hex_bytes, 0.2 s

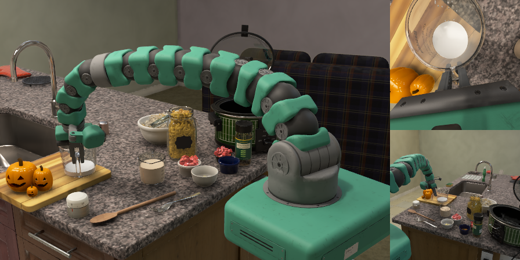R -378 664 1545, -3 96 26, 98 -2 18, 15. Camera 763, 0 35 94, 100 1 0

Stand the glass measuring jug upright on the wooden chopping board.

8008008008008008009F2
